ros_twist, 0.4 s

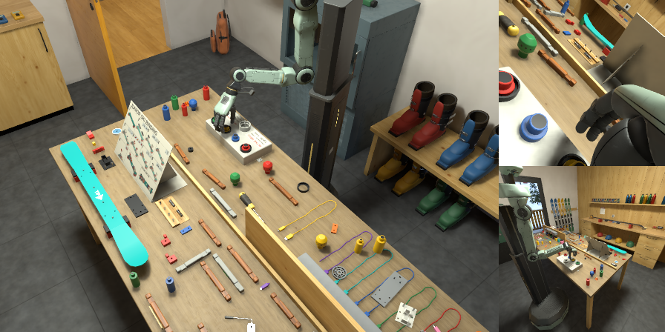R 269 351 928, 0 0 -100, 4 100 0, 70, tips 20 12 149, 30 101 150, 8 101 150, -13 48 79. Base. Camera -771 1651 2298, 40 -58 -71, -82 -57 0

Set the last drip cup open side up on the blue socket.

twist: {linear: {x: -0.202, y: 0.103, z: 0.052}, angular: {x: 0.01, y: 0.00, z: 0.66}}
gripper: {position: 0.076}
thumb: {thumb_x: 0.000, thumb_y: 0.000, thumb_z: 0.000}
index: {index_x: 0.000, index_y: 0.000, index_z: 0.000}
middle: {middle_x: 0.000, middle_y: 0.000, middle_z: 0.000}
ring: {ring_x: 0.000, ring_y: 0.000, ring_z: 0.000}
cmd_vel: {linear: {x: 0.000, y: 0.000}, angular: {z: 0.000}}
